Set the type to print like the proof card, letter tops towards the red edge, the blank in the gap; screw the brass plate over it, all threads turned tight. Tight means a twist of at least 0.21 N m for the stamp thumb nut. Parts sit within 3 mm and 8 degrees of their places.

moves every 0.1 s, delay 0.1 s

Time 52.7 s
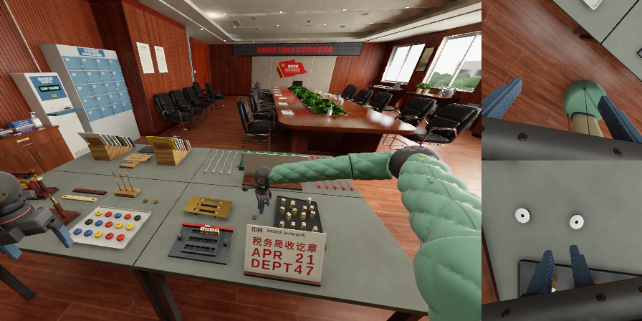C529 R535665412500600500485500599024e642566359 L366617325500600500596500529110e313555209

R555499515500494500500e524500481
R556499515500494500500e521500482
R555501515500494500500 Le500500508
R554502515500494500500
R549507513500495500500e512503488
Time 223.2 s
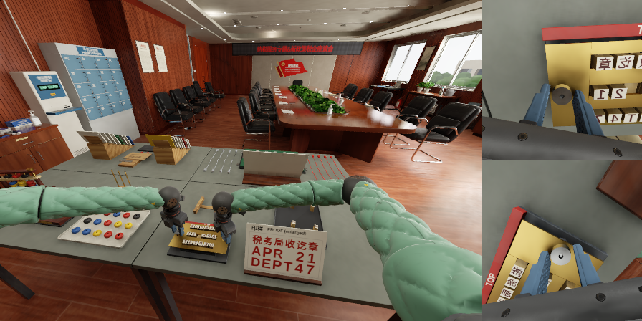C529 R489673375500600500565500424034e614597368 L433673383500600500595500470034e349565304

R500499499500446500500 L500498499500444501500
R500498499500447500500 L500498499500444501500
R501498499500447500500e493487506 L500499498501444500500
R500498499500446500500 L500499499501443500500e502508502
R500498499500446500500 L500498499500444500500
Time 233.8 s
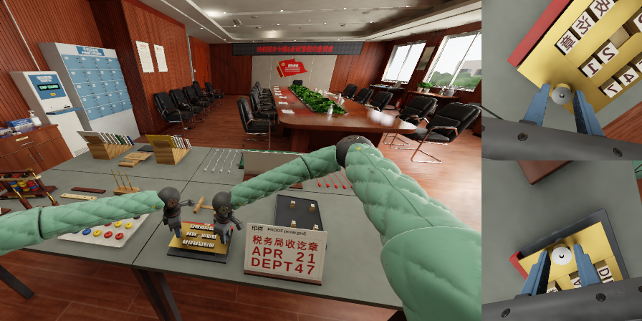C529 R489673375500600500463500407034e604564377 L433673382500600500539500408035e346584297

hold
hold
R500498499500504500500 L500498500500504500500
R500498499500522500500 L500498500500523500500e504496506
R500498499500542500500 L500498500500543500500
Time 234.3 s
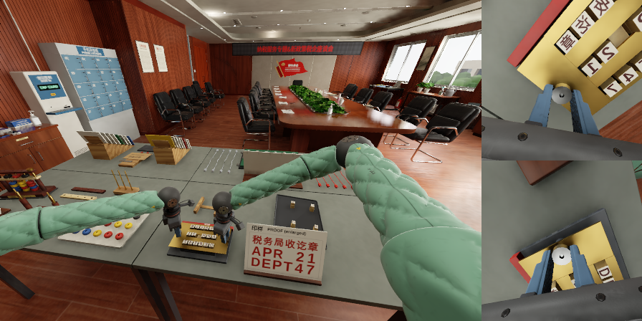C529 R489673375500600500462500407025e604564377 L433673382500600500539500408027e346584297

R500498499500552500500e498511500 L500498499500555500500
R500498499500554500500 L500498499500557500500e505494507
R500498499500554500500 L500498499500557500500
R500498499500555499500 L500498499500557500500
R500498499500555499500 L500498499500557500500e505495507
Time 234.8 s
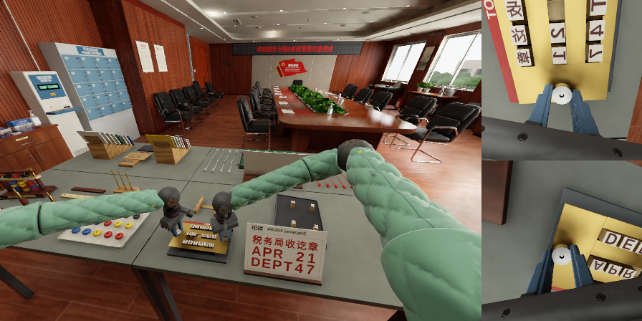C529 R489673375500600500404500471025e606568376 L433673382500600500450500414027e346579299

R500498499500555500500 L500498499500557500500
R500498499500554500500 L500498499501557500500
R501498499500553500500 L500498499501556500500e505496506
R501498499500555500500 L500498499500557500500
R501499499500555500500e499513499 L500498499500557500500e506494507
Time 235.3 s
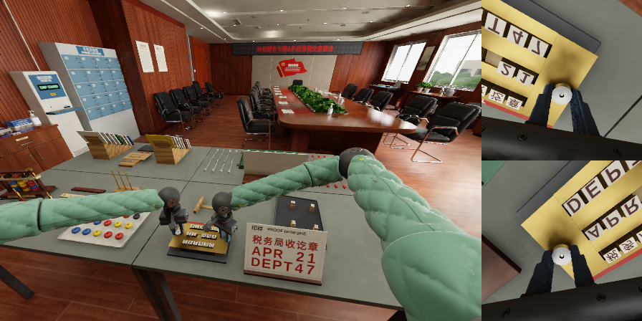C529 R489673375500600500417500555025e608575374 L433673382500600500401500488027e346575300

R501498499500555500500 L500498499500557500500
R501498499500554500500 L499498499500556500500
R501498499500554500500 L499498499500557500500e505496506
R501498499500554500500 L499498499500557500500
R501499499500555500500e499513498 L499498499500557500500
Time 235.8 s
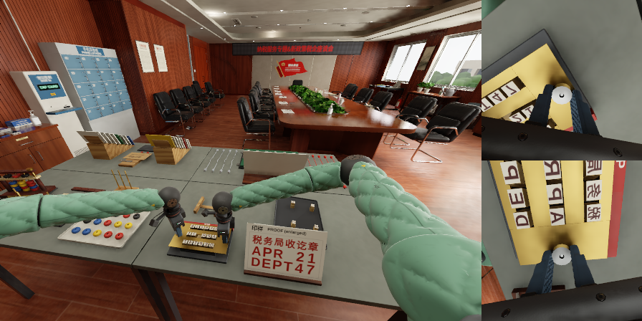C529 R489673375500600500510500600025e610581373 L434673382500600500446500584027e347571301

R501499499500554500500 L499498499500556500500
R501499498500554500500 L499498499500557501500e506496507
R501498498500554500500 L499498499500556501500
R501498498500554500500e499515497 L500498499500556500500
R501499498500554500500 L499498500500556500500
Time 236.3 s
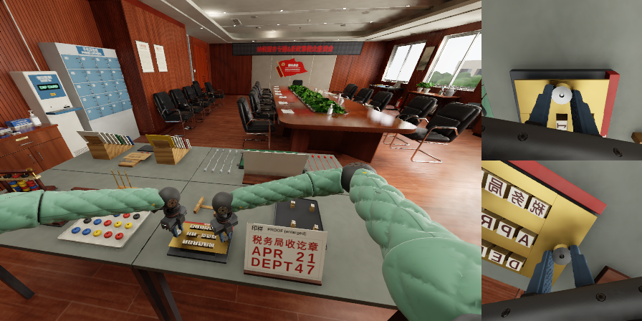C529 R489673375500600500588500547025e612588371 L434673382500600500545500589027e348568302

R500499498500553500500e498514497 L499498500500556500500e505498508
R500499498500554500500 L500498500500557500500
R500499498500554500500 L500498500501556500500
R500499498500554500500e499516496 L500498500501557500500e504499507
R500499498500554500500 L500498500501557500500
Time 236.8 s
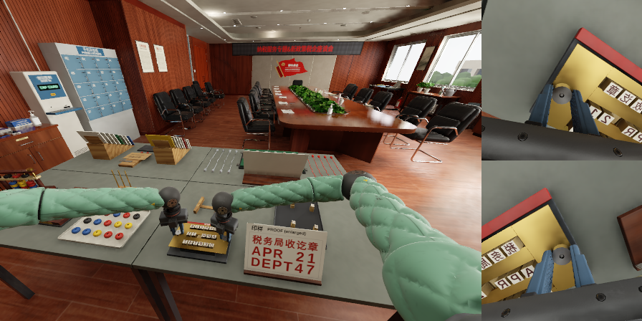C529 R489673375500600500588500453025e613595369 L433673382500600500600500509027e349566303

R500499498500551500500e498513497 L500498500500553500500
R500499498500532500500 L500498500500533500500
R500498498500513500500 L500498500501513500500
hold
hold
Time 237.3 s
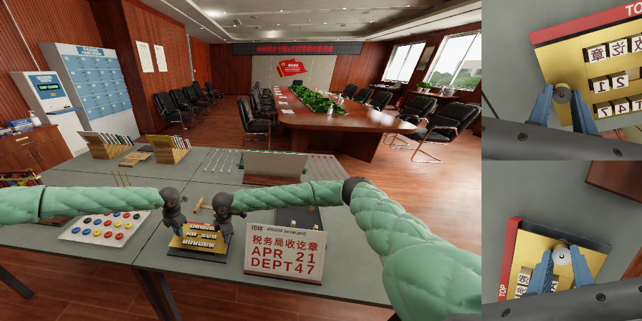C529 R489673375500600500538500408025e614599367 L433673382500600500581500441027e349564304

R500498498500499500510 L500498500500500500510
R500498498500499500509 L500498500500500500507
hold
R500499499
R500499500500496500500 L500499498501496500500
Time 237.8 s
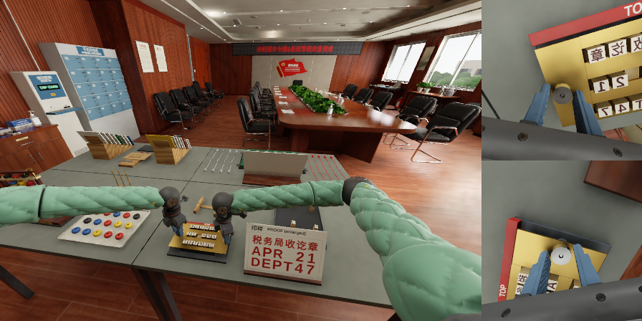C529 R489673375500600500538500408034e614599367 L433673383500600500581500441034e349564304

R499499499500478500500 L500499498501477500500
R499499499500458500500 L500499499500456500500e503506503
R500498499500449500500 L501499499500446500500
R501498499500446500500e495486506 L501498499500444500500
R500498499500446500500 L500499499500443500500
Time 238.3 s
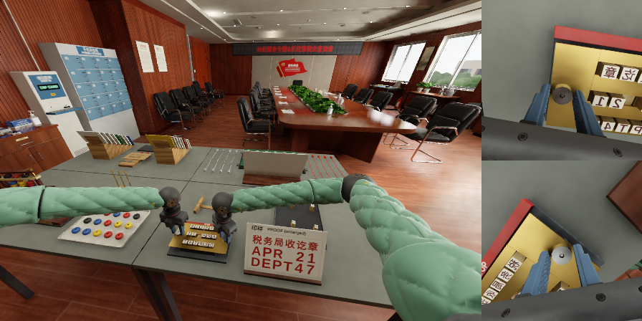C529 R489673375500600500578500437034e613596368 L433673383500600500599500489034e349564304

R500499499500447500500 L500498499500444500500
R500499499500447500500e494489505 L500499499500445500500e502508502
R500498499500446500500 L500499499500444500500
R500498499500445500500 L500498499500443500500
R501499499500447500500e493489505 L500499498500444500500e502509501
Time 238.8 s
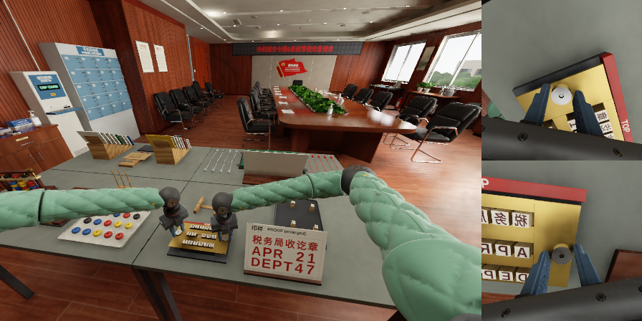C529 R489673375500600500595500531034e612589371 L433673383500600500560500580034e348568303

R500499499500446500500 L500498499501443500500
R500498499500446500500 L500498499501443500500
R500498499500446500500e493489505 L500499499500444500500e503510501
R500498499500445500500 L500499499500443500500
R500498499500447500500 L500498499500444500500
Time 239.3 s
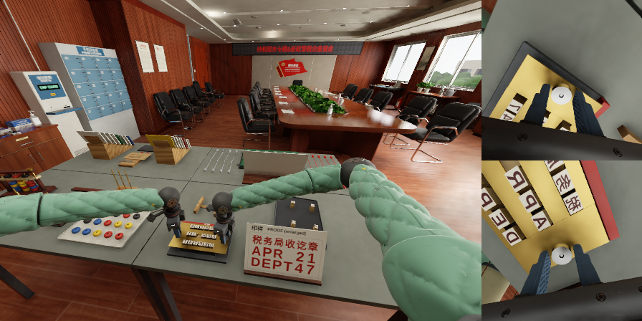C529 R489673375500600500537500593034e610582373 L433673382500600500473500596034e347571302

R500499499500445500500e492491504 L500499498500443500500e503510502
R500499499500445500500 L500498499500443500500
R500498499500446500500 L501498499500443500500
R500499499500446500500e492490504 L500499499500443500500
R500498499500447500500 L501499499500445501500
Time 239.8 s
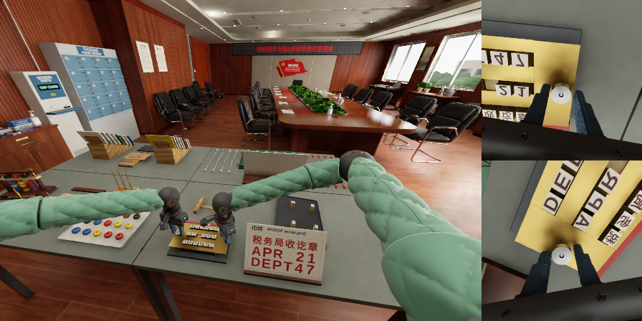C529 R489673375500600500435500576034e608576374 L433673382500600500401500516034e347575300

R500498499500446500500 L500499499500444501500e504509503
R501499498500446500500 L500499499500444500500
R501498499500446500500 L500498499501444500500
R501499499500447499500e490491504 L501499499500444500500e503512501
R500499499500446500500 L501498499500443500500
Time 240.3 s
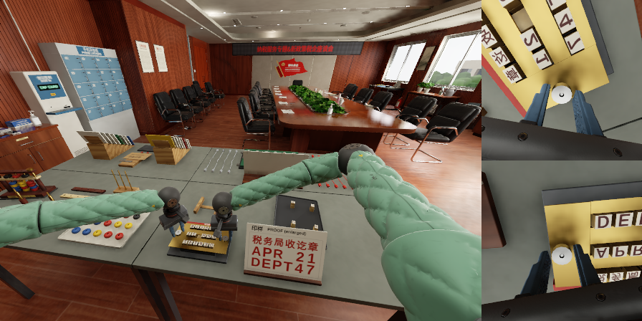C529 R489673375500600500400500499034e607570375 L433673382500600500427500432034e346579299

R499498499500446500500 L500498499500444500500e503511501
R500499499500446500500 L500499499500444500500
R500498499500450500500e490492503 L500498499500448500500e503510501
R501499499500468500500 L500499499500467500500
hold
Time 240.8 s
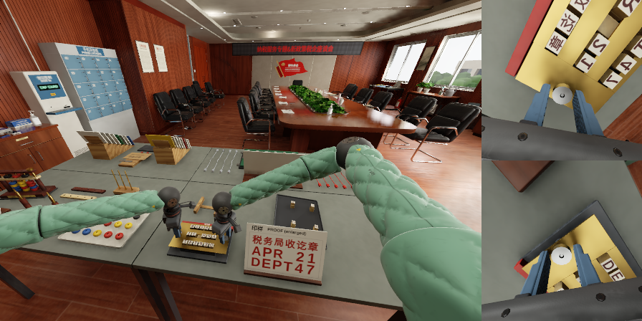C529 R489673375500600500453500412034e604564377 L433673382500600500529500404034e346583297

L500499499500498500500
R501498499500500500466 L500498499500500500466
hold
hold
R500499499
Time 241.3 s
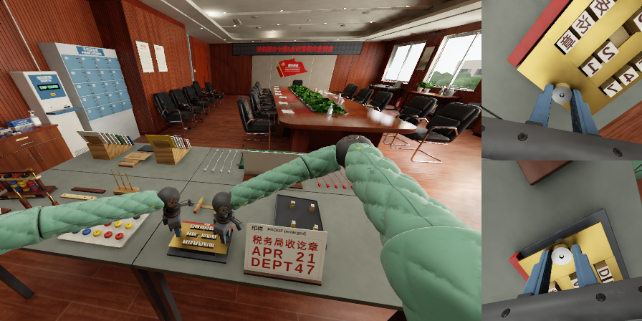C529 R489673375500600500463500407025e604563377 L433673382500600500539500408025e346583297

R500499499500504500500 L500499500500504501500
R500499499500522500500 L500499500501523501500
R500499499500542500500 L501499500501543500500
R500499499500552500500e499512500 L500499499500554500500e504494506
R500499499500553500500 L500499499500556500500
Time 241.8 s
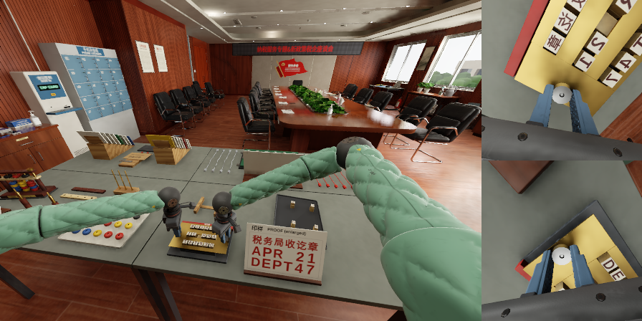C529 R489673375500600500444500417025e605566376 L433673383500600500518500402025e346582298

R500499499500555500500 L500499499500557500500e505494507
R500499499500555500500 L500499499500557500500
R500499500500554500500 L500499499500557500500e505494507
R500499500500554500500 L500499499500557500500
R501499500500553500500e499512499 L500499499500556500500
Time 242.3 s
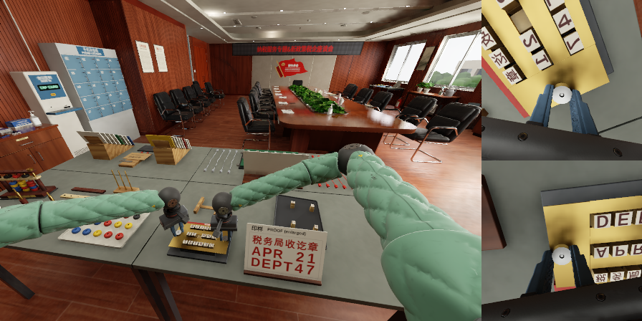C529 R489673375500600500400500501025e607571375 L433674383500600500425500433025e346578300

R501499500500554500500 L500499499500556500500
R501499499500555500500 L500499499500557500500e505496506
R501499499500555500500 L500499499500557500500
R501499499500553500500 L500499499500556500500e505494507
R501499499500553500500e500515498 L499499499500555500500
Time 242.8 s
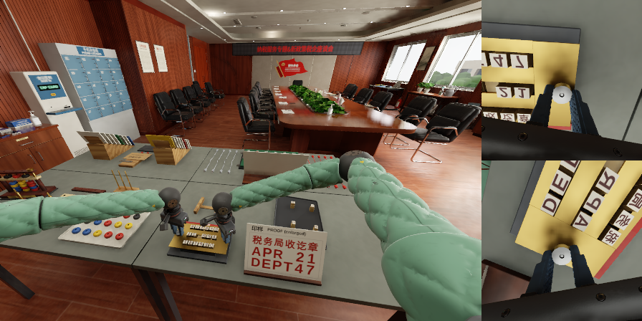C529 R489674375500600500454500589025e609577374 L434674383500600500408500539025e347574301

R501499499500553500500 L499499499500555500500
R501499499500554500500e499513498 L499499499500556500500
R501499499500554500500 L499499499500556500500
R501499499500554500500 L499499499500557501500
R501499498500553500500e500515497 L499499499500556501500
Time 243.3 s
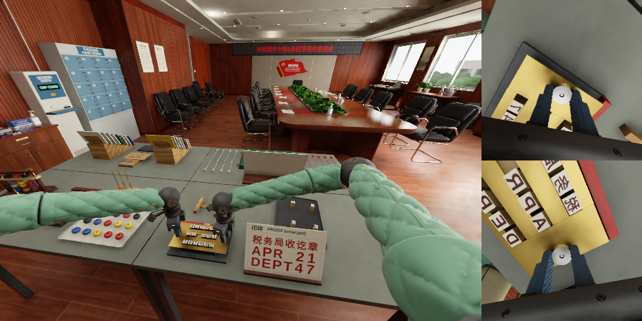C529 R489673375500600500548500588025e611583372 L434673383500600500485500599025e348570302

R501499498500553500500 L499499499500556500500
R501499498500553500500e499514497 L499499499500555500500e506496507
R501499498500554500500 L499499500500556501500
R501499498500555500500e499515497 L499499500500557501500
R501499498500555500500 L500499500500557500500
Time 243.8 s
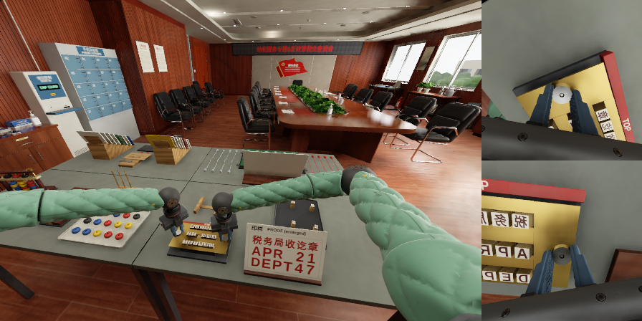C529 R489673375500600501600500510025e612590370 L433674382500600500576500564025e348567303

R500499498500555500500 L499499500500557500500e506499506
R500499498500553500500 L500499500501556500500
R500499498500553500500 L500499500501556500500
R500499498500550500500e499517498 L500499500500552500500
R500499498500533500500 L500499500500535500500e505499506
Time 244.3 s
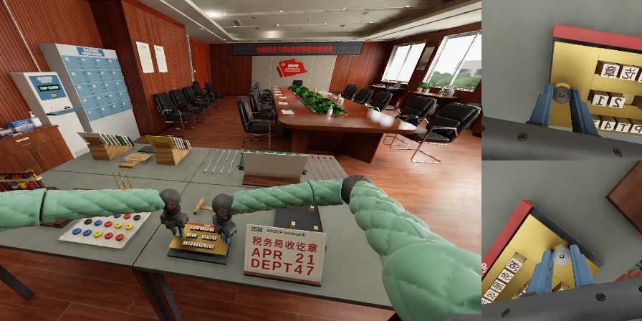C529 R489675375500600500564500423025e613599368 L433675382500600500595500469025e349566304

R500499498500512500500
hold
hold
R500499498500499500510 L500499500501500500510
R500499498500499500509 L500499500501500500509
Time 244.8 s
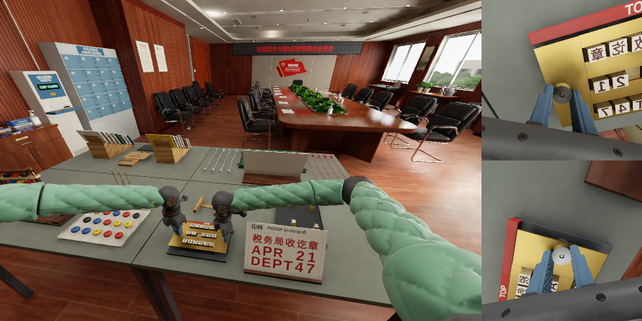C529 R489672375500600500538500408025e614599368 L433672382500600500581500441025e349562305

hold
hold
R500498499500497500500 L501497498500496500500
R500498499500479500500 L501498498500478500500
R500498499500459500500 L500498499500458500500
